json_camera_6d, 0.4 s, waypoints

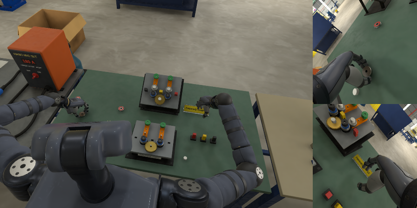R 251 41 1062, -4 67 74, -20 -73 65, 48, tips 15 15 124, 24 78 126, 6 78 125, -10 40 65, -21 39 59. L -448 57 1170, -4 67 74, -63 56 -54, 33, tips 15 -22 125, 24 -70 126, 6 -70 125, -10 -40 66, -21 -39 60. Base. Camera 938, 4 -67 -74
{"right": {"position": [0.251, 0.041, 1.062], "rotation": [-0.979, 0.121, -0.163, -0.199, -0.734, 0.649], "gripper": 0.048, "thumb": [0.015, 0.015, 0.124], "index": [0.024, 0.078, 0.126], "middle": [0.006, 0.078, 0.125], "ring": [-0.010, 0.040, 0.065], "little": [-0.021, 0.039, 0.059]}, "left": {"position": [-0.448, 0.057, 1.170], "rotation": [0.774, 0.491, -0.399, -0.631, 0.558, -0.539], "gripper": 0.033, "thumb": [0.015, -0.022, 0.125], "index": [0.024, -0.070, 0.126], "middle": [0.006, -0.070, 0.125], "ring": [-0.010, -0.040, 0.066], "little": [-0.021, -0.039, 0.060]}, "base": [0.000, 0.000, 0.000]}

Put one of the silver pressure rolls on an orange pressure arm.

{"right": {"position": [0.251, 0.041, 1.062], "rotation": [-0.979, 0.121, -0.163, -0.199, -0.734, 0.649], "gripper": 0.048, "thumb": [0.015, 0.015, 0.124], "index": [0.023, 0.079, 0.125], "middle": [0.006, 0.078, 0.125], "ring": [-0.010, 0.040, 0.065], "little": [-0.021, 0.039, 0.059]}, "left": {"position": [-0.448, 0.057, 1.170], "rotation": [0.774, 0.491, -0.399, -0.631, 0.557, -0.539], "gripper": 0.017, "thumb": [0.015, -0.027, 0.124], "index": [0.024, -0.063, 0.125], "middle": [0.006, -0.067, 0.124], "ring": [-0.010, -0.040, 0.065], "little": [-0.021, -0.040, 0.060]}, "base": [0.000, 0.000, 0.000]}
